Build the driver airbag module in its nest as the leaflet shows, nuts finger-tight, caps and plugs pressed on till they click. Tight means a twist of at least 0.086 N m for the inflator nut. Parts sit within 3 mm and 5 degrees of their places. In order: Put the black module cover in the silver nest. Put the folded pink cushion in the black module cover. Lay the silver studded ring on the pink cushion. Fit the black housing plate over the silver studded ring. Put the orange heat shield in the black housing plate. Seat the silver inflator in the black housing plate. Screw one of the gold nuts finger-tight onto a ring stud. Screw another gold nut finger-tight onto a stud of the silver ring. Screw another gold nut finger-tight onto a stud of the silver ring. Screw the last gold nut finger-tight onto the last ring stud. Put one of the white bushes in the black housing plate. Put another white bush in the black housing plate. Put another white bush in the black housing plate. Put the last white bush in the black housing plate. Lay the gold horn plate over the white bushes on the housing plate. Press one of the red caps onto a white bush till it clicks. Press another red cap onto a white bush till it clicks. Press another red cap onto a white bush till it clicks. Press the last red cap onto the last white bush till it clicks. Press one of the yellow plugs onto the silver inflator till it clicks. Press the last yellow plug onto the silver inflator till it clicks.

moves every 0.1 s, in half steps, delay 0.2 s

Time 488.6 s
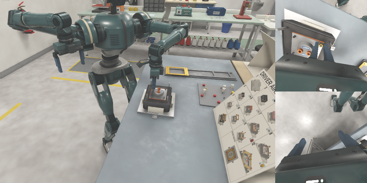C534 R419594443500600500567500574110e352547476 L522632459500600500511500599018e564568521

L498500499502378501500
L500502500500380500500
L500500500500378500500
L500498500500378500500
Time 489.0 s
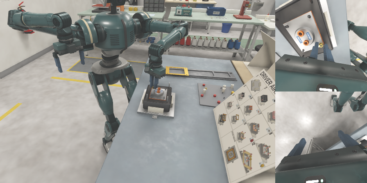C534 R419594443500600500567500574110e352547476 L522633459500600500423500564018e563566521

L500498500500378500500
L500500500500380500500
L500500500502378501500
L500500500502378501500
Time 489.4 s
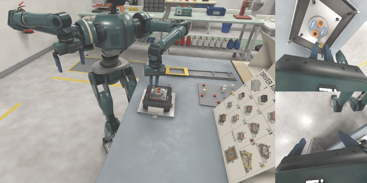C534 R419594443500600500567500574110e352547476 L522632459500600500402500482018e563565521

L500500500500378500500e497484500
L500500500500380500500
L500500500502380501500
L500500500502404501500
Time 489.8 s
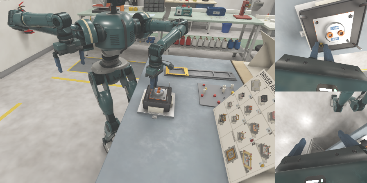C534 R419594443500600500567500574110e352547476 L522633459500600500451500413018e563563521

L500500500500450500500
hold
hold
L500500500500500500500
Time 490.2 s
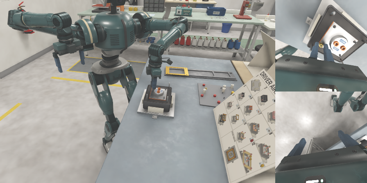C534 R419594443500600500567500574110e352547476 L522632459500600500513500401018e562561521

hold
hold
L500500500500500500482
hold
hold
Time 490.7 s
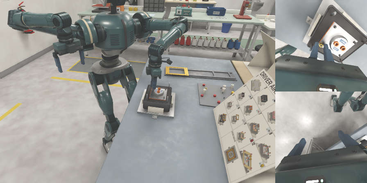C534 R419594443500600500567500574110e352547476 L522632459500600500513500401018e562561521

hold
hold
hold
L500500500500526500500
L500500500500574500500
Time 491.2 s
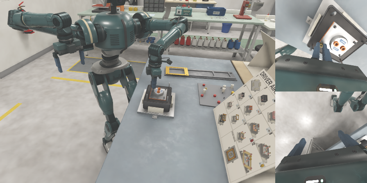C534 R419594443500600500567500574110e352547476 L522632459500600500514500401010e562561521

L500500500500608500500
L500500500498618499500
L500500500498620499500
L500500500498620499500
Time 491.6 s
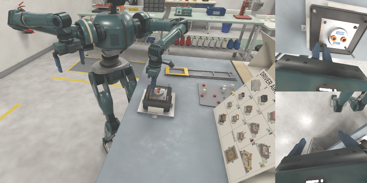C534 R419594443500600500567500574110e352547476 L522633459500600500460500408010e562563521

L500500500500622500500
L500500500500624500500
L500500500500622500500
L500500500497622500500e502502501
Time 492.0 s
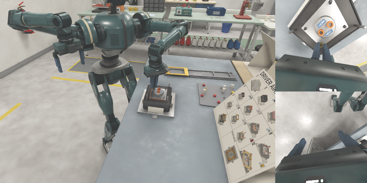C534 R419594443500600500567500574110e352547476 L522633459500600500404500472010e563565521

L500500500497622500500
L500500500498620499500
L498500499500622500500
L498500499500622500500
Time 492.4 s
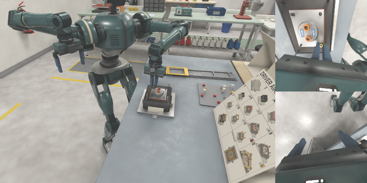C534 R419594443500600500567500574110e352547476 L522633459500600500416500555010e563566521

L498500499500622500500
L500500500498622499500
L500500500498620499500
L499500502498622499500
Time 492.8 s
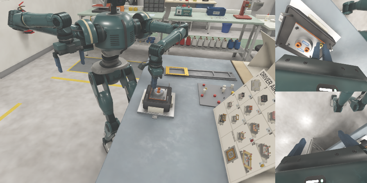C534 R419594443500600500567500574110e352547476 L522633459500600500488500599010e564568521

L499500502500622500500
L499500502500622500500e500500500
L499500502500596500500
L500500500500550500500
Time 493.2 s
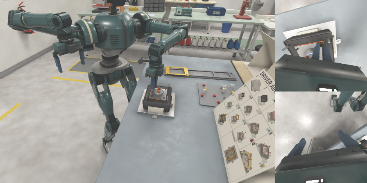C534 R419594443500600500567500574110e352547476 L522633459500600500569500573010e564570521

hold
hold
hold
hold
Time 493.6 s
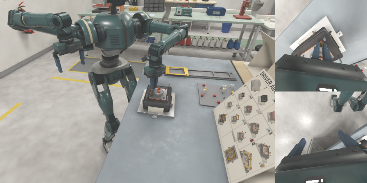C534 R419594443500600500567500574110e352547476 L522633459500600500588500547011e564570521

L500502500
hold
L503502500
hold
hold
L501502498500524500500
L501502498498542499500
L500502500498536499500
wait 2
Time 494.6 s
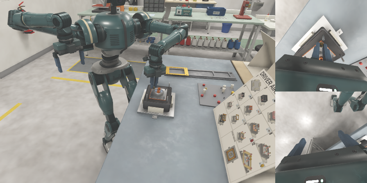C534 R419594443500600500567500574110e352547476 L522633459500600500594500534011e564570521

hold
L502502501500524500500
L502502501500544500500
L502502501500536500500
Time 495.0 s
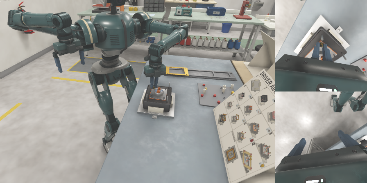C534 R419594443500600500567500574110e352547476 L522633459500600499596500528011e564570521

hold
hold
hold
L502502501501548498500
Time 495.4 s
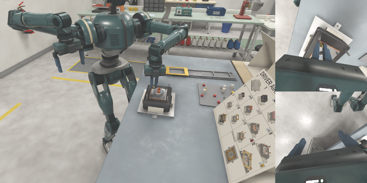C534 R419594443500600500567500574110e352547476 L522633459500600499600500507011e564570521

L502502501501588498500
L503502500500572500500
L501502498500528500500
hold
